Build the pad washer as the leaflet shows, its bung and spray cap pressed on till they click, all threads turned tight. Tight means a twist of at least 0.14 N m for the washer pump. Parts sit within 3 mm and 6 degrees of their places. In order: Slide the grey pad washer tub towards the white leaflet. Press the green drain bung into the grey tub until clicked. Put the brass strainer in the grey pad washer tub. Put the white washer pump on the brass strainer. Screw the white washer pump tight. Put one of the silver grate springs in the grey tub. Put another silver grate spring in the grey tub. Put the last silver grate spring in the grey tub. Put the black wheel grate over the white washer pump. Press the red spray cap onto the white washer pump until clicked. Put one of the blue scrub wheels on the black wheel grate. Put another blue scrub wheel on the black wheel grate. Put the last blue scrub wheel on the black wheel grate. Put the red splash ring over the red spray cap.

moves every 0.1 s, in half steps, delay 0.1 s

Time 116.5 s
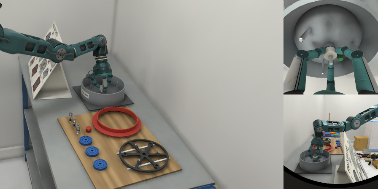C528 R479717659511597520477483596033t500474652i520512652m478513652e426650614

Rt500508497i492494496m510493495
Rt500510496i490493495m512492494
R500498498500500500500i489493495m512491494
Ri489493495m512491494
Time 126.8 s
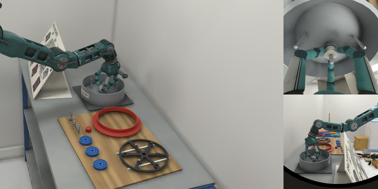C528 R479717659476597502420482442042t500471652i525515652m475514652e430660604

hold
Rt500501500i499499500m500500501
R500500500500502500500t500504500i496498500m504498500
R502500500498504500500m505497500
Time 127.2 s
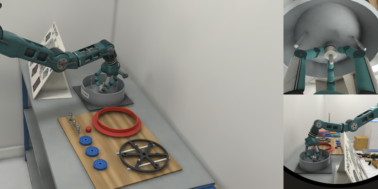C528 R480717659477597503420482443041t500471652i525514652m475515653e430661603

R500500500498506500500t500504500i496498500m505497500
R500500500500510500500t500499500i496498500m504497500
R498500498500538500500t500502500i497498499m503498499
R498500496500576500500t500506498i492495497m508495496
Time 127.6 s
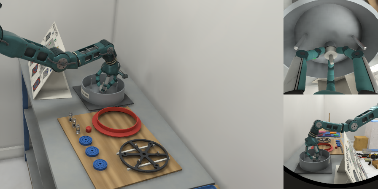C528 R480717659477597505413482455036t500472653i522513653m478513653e429662603

R498502498500600500500t500511496i488493494m513493493
R498502498498606500500t500512495i487493494m514492493
R498500498498608500500
R498500498500608500500
